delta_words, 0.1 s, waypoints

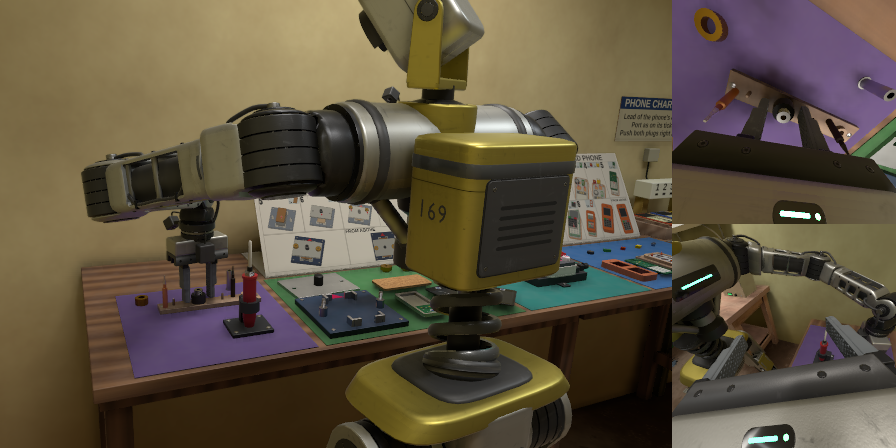R 52 126 1027, -59 23 -78, -81 -8 59, 110. L -260 423 1070, 0 100 0, 79 0 62, 42. Base. Camera 452, 1 24 97, 100 -5 0

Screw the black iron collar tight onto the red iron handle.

R right 0 L down 1 tipaway 0 B500500500
